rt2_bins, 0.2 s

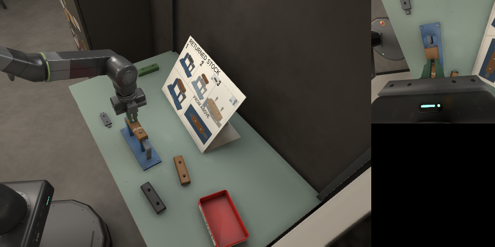R 505 269 154, 0 0 -100, 91 42 0, 8. Base. Camera 640 -331 865, 7 62 -78, 100 -8 2

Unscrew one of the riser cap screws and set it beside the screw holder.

0 128 127 128 128 128 212 254 128 128 128
